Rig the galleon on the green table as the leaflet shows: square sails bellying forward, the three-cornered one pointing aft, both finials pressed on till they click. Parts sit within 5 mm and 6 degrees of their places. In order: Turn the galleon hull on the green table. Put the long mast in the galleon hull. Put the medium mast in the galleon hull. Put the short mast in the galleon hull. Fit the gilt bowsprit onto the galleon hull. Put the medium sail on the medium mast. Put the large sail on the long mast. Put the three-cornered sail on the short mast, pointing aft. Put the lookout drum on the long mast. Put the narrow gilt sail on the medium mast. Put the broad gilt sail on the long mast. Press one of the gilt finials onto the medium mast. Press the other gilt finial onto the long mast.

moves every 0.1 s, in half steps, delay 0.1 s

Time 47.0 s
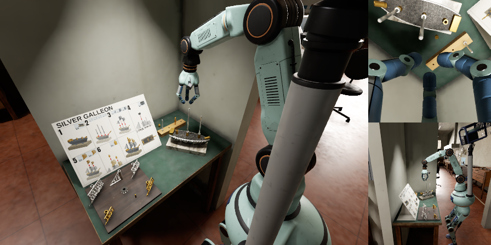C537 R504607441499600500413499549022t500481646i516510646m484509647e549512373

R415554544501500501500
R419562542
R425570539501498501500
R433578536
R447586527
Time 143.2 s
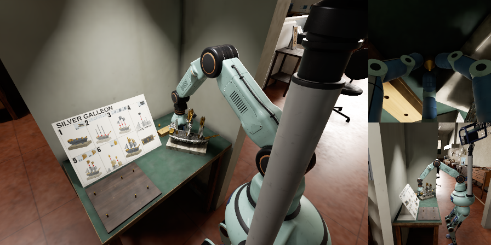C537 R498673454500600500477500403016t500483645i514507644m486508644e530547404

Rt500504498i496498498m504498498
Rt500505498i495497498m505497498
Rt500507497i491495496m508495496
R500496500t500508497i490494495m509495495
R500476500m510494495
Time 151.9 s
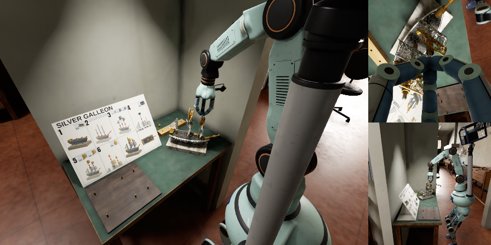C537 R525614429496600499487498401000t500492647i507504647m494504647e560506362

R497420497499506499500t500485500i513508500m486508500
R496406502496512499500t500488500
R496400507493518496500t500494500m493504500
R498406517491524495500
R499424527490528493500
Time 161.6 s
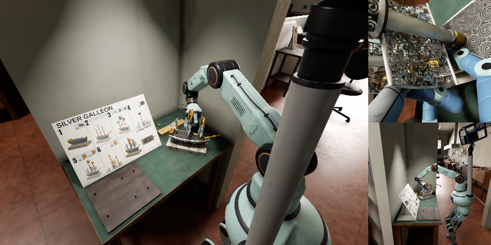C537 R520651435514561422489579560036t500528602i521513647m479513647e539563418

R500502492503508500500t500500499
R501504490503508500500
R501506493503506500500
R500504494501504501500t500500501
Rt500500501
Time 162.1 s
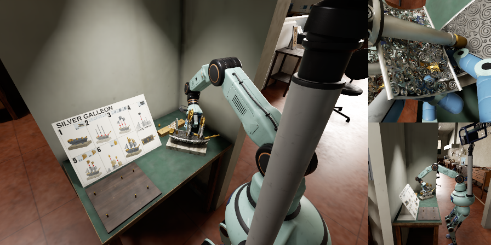C537 R520652433509563423493578563036t500528602i521513647m479513647e540561417

hold
hold
R501500499t500500499
hold
hold
Rt500500501
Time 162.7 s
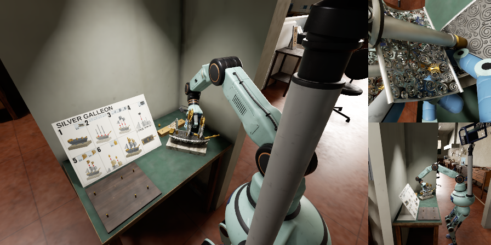C537 R520652433509563423493578563036t500529602i521513647m479513647e540560417

Rt500500501
hold
Ri498498501m502499501
Rt500500499
hold
Ri496498499m503498500
Rt500500501i496498499m503498500
Rt500500501i496498499m504498499
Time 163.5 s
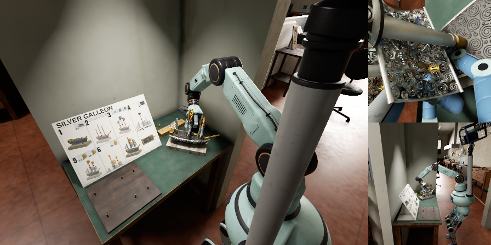C537 R520652433509563423493578563033t500529602i519511648m480512647e540560417

Ri496498499m504498499
Ri496498499m504497499
Rt500500499i496498499m504498499
Ri496498499m504498499
Rm504498499
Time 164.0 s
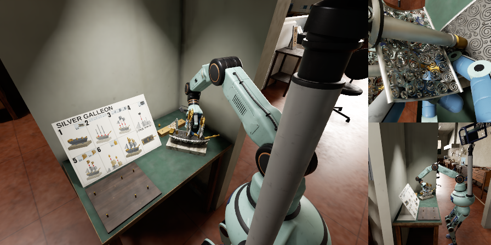C537 R520652433509563423493578563025t500529602i514508646m485508647e540560417

Rt500500501m503499499
Rt500500501i498499499m502499499
hold
hold
Rt500499500
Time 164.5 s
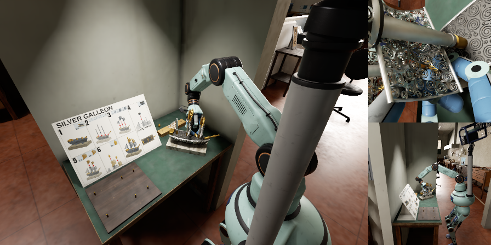C537 R520652433509563423493578563021t500529603i511506645m488507646e540560417

R500496500
R500494503t500499500
R502492504t500499499
Rt500500499
Rt500500498
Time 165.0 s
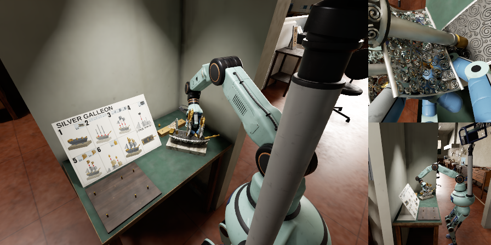C537 R521651434509563423493578563020t500527602i511506645m488506645e541559417

Rt500500498
Rt500499500i499500500
Rt500499500i503502501m497502501
Rt500499500
Rt500500499m497502501
Rt500500499i503502501m497502501
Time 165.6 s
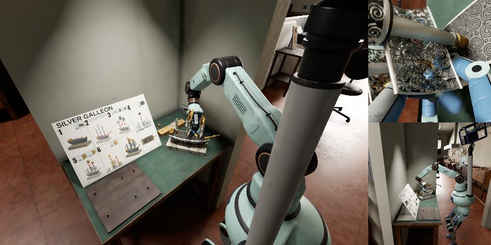C537 R521651434509563423493578563021t500527601i512507646m487507646e540560417

Rt500500498i503502501
Rt500500498m498501500
Rt500501499i502501500
Rt500501501
hold
Rt500501502
Rt500501502
Rt500501503
Rt500500502
hold
R499506499503500500500
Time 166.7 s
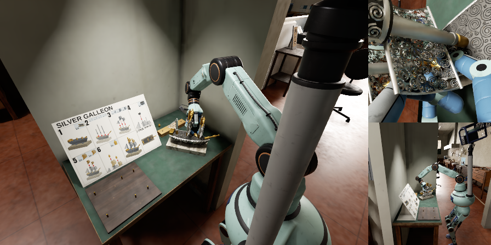C537 R521651434509563423493578563028t500529602i516510646m484509646e540560417

R498510496506500500500
R500510494506500500500
R500508494504500501500
hold
hold
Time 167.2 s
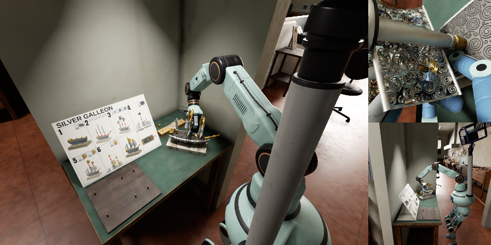C537 R520653433509566425492575565028t500528603i516509646m484509646e540558416

hold
R500502500i501501501m500501501
R500504500t500500499
hold
Ri502503502m499503501
Ri502504502m499504501
Rt500500501i502505502m498506501
Ri495500500m505501500
Ri493499499m507499499
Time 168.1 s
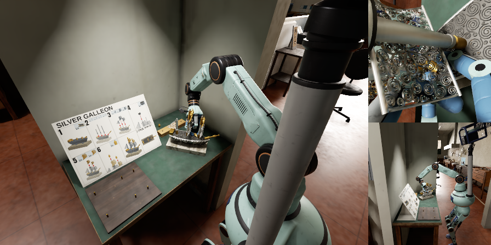C537 R520653433508566425492575566027t500528602i516509647m484509647e540558416

Ri494499499
R500502500i498500500m503500500
Ri498502500m501502500
hold
Rm500502500
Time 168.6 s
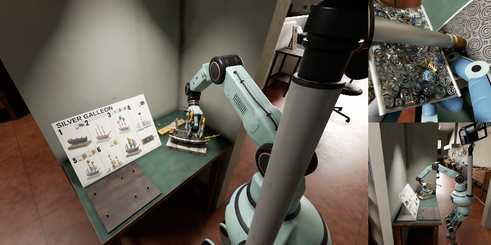C537 R520653433508566425492575566023t500528603i513507647m487507647e540558416

Rt500500498
Rm500502500
Ri499502501m499503501
Ri499503501
Ri500503501m498503501
Rt500500501i501503501
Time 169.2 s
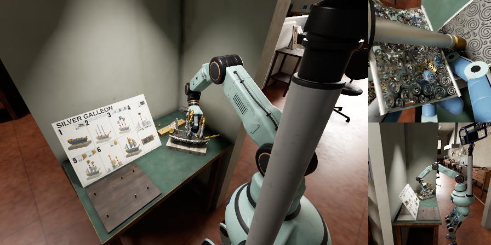C537 R520653433508566425492575566023t500528601i512507647m486508647e540558416

hold
R500498503
R500496506497496500500
R502494510496494499500t500500499i500502500m500501500
R502496510496492499500i499500500m501500500
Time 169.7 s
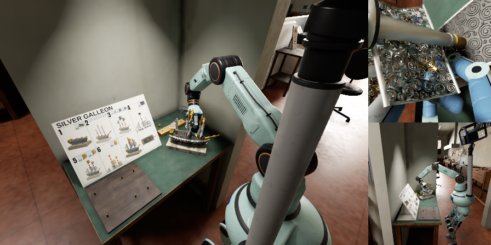C537 R520652433510565425491576565026t500528602i513510648m485510647e540559416

R502498507i499500500
Rt500500501
hold
hold
Rt500500501
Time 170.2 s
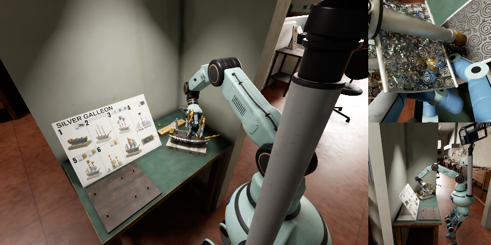C537 R521652435512564424490577563025t500528602i512510648m486510647e540561417

hold
hold
Ri503499499m499499499
Rt500500499
Rt500500499
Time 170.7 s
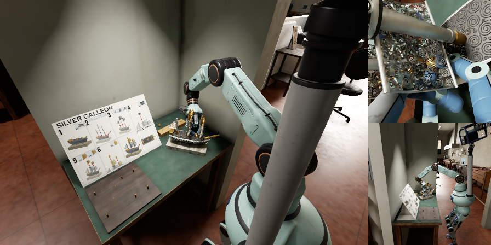C537 R521652435512564424490577563026t500528602i514509647m486509647e540561417

Rt500499500
Rt500500501
hold
hold
hold
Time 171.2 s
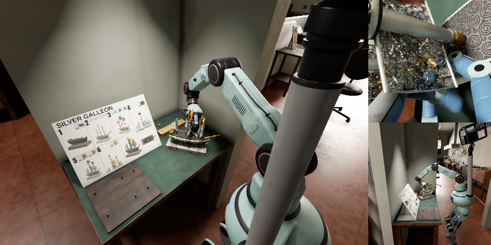C537 R521652435512564424490577563026t500529602i515509647m485509646e540561417

Rt500500499
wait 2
R501500493503498500500
R502502489504496501500
R502502489504498501500
R503504491504498501500
hold
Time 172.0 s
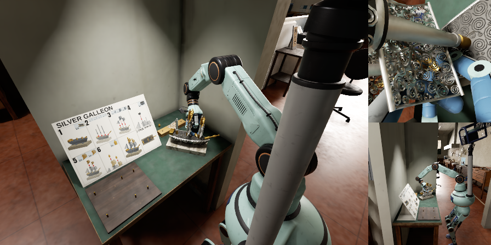C537 R521653432513566426488575565026t500528602i515509647m485509646e539557415

hold
Ri496498500m504498500
Rt500500501i494496498m505497499
Ri493496497m506497498
Ri492496496m507496497
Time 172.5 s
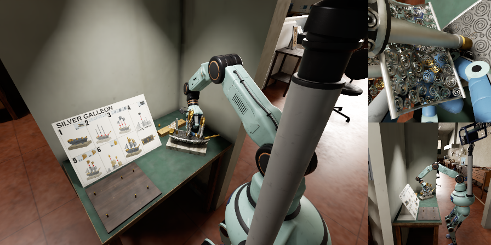C537 R521653432513567427487574566022t500528602i512507647m488507646e539557415

Ri492496496m507496497
Rt500500499i492497495m508497496
Ri491498496m508498496
Rt500499499
hold
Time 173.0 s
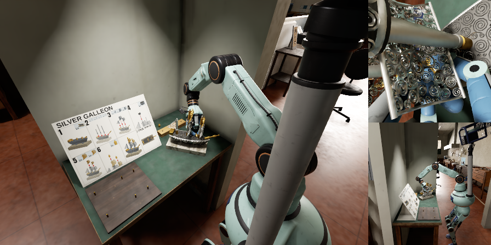C537 R521653432513567427487574566018t500528602i510504645m489504645e539557415

Rt500499499
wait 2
R500500503499500499500
R500498506497498497500
R502498510496496499500
R500498511494496500500
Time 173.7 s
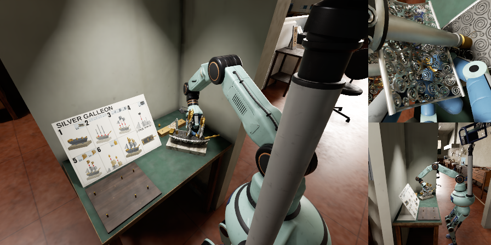C537 R522652433515566426488575564017t500527601i510504645m489504645e539559416

hold
hold
R500498500
hold
R500500500499500499500
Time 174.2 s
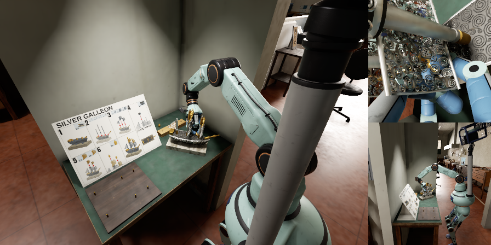C537 R522652434516564425487577563017t500527601i510504645m489504645e539561416

R500500503498498496500
R499500504498498496500
R499500507497498494500
R500500508497496494500
R502500513498494496500
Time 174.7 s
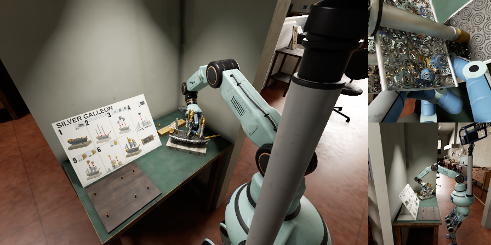C537 R522652436519562424488579561017t500527601i510504645m489504645e538564417

R503500517499492499500
R503500520499492499500
R502500521500492500500
R503500520500490500500
R503498520503490500500
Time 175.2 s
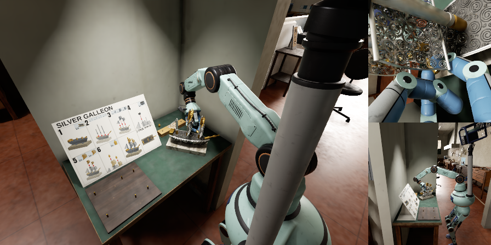C537 R523652441525561425485579559017t500527601i510504645m489504645e537570419

R503498520504492501500
R504496523506492503500
R504492525509490503500
R505488527510490504500
R505486530510488504500
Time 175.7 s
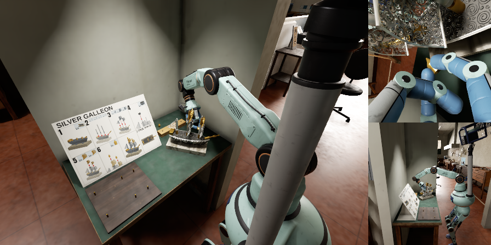C537 R524651446530565430479576561017t500527601i510504645m489504645e537571419

R505484530509488505500
R502468518506488505500
R500448506504488504500
R497424494503484503500
R494406489503480503500
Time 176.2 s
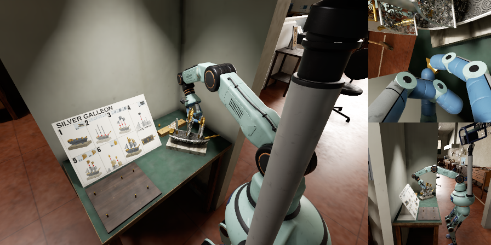C537 R525643452534571438469571564017t500527601i510504645m489504645e537566417

R491398483504478504500
R489398476503476503500
R485400467503476503500
R479404458503474503500
R471414446501472501500
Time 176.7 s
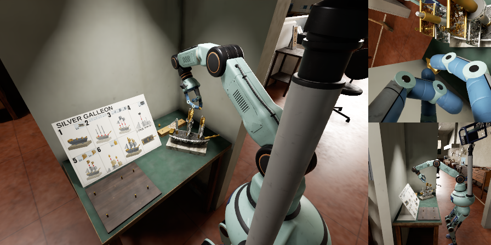C537 R522616447544574449454567558017t500527601i510504645m489504645e535545406

R465426435501470501500
R459448421501468501500
R456472412501466501500
R454498408501464499500
R453520410500466497500
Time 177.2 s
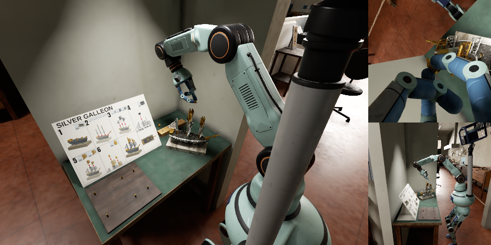C537 R513600429555576466437565544017t500527601i510504645m489504645e533528387

R455542414499466499500
R459556421499468499500
R464568428500470497500
R467578433498470496500
R471584443498472496500
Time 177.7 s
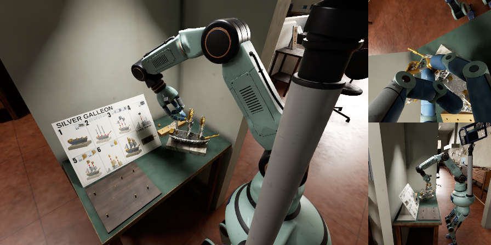C537 R501612407565574485429567522017t500527601i510504645m489504645e525525374

R474592449498474496500
R477594457498476496500
R480596462498476496500
R485600469497476494500
R488602475497478494500
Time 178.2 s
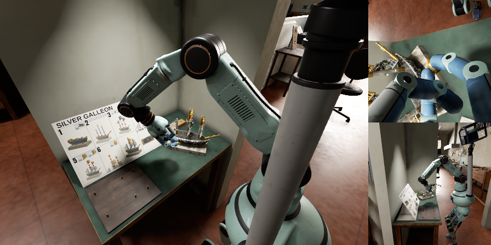C537 R494639393571570503430571501017t500527601i510504645m489504645e508538369

R492604482498478496500
R495600487498480496500
R496586493498484496500
R497568497500490497500
R500552500500494500500
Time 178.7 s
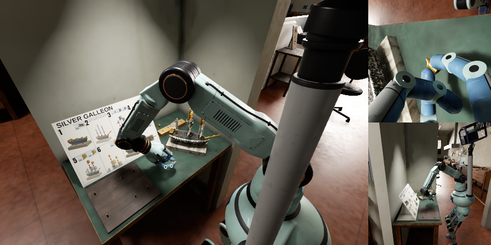C537 R492663390574566514435575489017t500527601i510504645m489504645e497553368

R500540500
R500524500
hold
hold
hold
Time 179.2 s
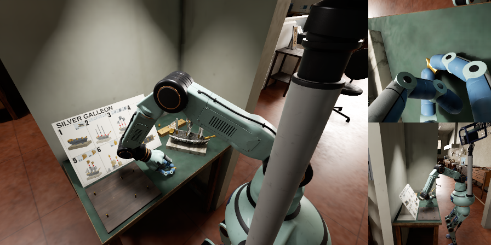C537 R492672390573566516435575487017t500527601i510504645m489504645e494559368

R500502500
R500506500
R500506500
R500504500
hold
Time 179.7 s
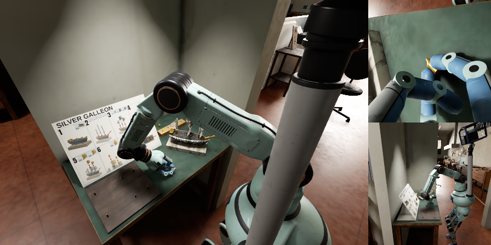C537 R492673390573566516435575487017t500527601i510504645m489504645e494560368

hold
R500500500
hold
Rt500500499i504502500m496502500
Rt500500498
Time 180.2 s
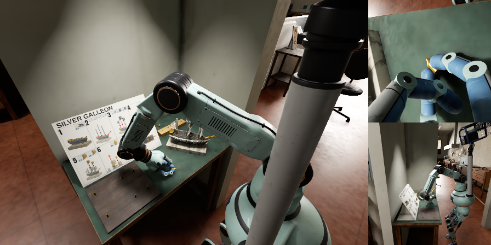C537 R492673390573566516435575487017t500527601i510504645m489504645e494560368

hold
Ri504502500m497502500
Ri504503500m496504500
Rt500500501i505504501m496504501
hold
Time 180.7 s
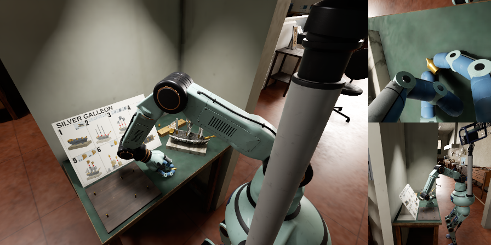C537 R492673390573566516435575487025t500527599i515506645m485507645e494560368

Rt500501502i502503501
Rt500501502
Rt500501503i500501501m500501501
Ri500501501
Rt500500501i500502502
hold
R500498500i500503501m500502500
R501486501500504500500t500500499i500504501m500501500
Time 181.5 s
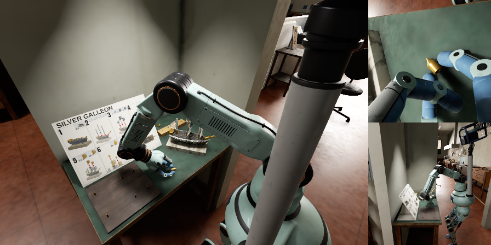C537 R492673390573566516435575487031t500528603i518510647m482510647e494560368

R501474501500508500500i501504500
R501476501499516501500i501500499
R500486500499526501500i501498499
R499490504499532504500t500500501
R499490504499536507500i500498500
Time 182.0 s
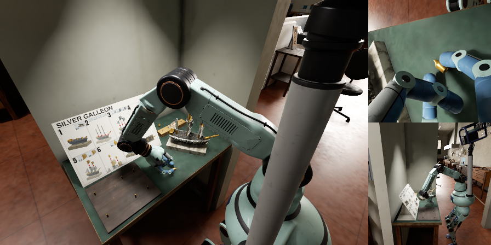C537 R492668390574568502432574499032t500528602i519511647m482511647e497557372

R502492504500536508500
R503494503502536510500
R503494503503536511500
R503492503502536513500
R501494501503534514500
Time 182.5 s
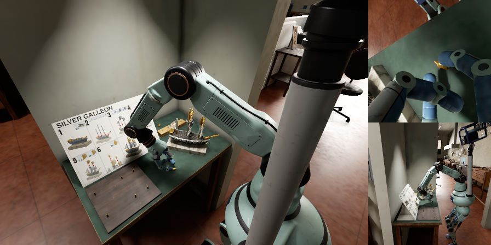C537 R492666390565574482429567521032t500529603i518510647m482511647e501554378

R501494501506534514500
R503494503506534514500
R503494503506534514500
R503496503508534515500t500500499
R503496500509532514500
